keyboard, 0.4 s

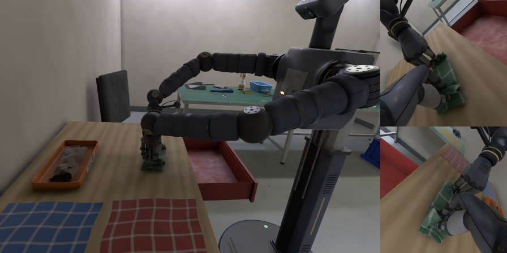R -105 453 904, 0 100 -1, 14 -1 -99, 2, tips 15 33 125, 23 48 125, 3 50 126, -13 47 122, -27 49 109. L -95 452 780, 0 100 1, 13 1 -99, 2, tips 14 -34 125, 19 -51 126, 4 -49 126, -13 -48 122, -28 -48 110. Base. Camera 1279, 3 36 93, 100 -9 0

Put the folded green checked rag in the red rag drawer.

R> d7 r12 w5 x2 thumb 0 1 -1 L> d7 r12 w4 x2
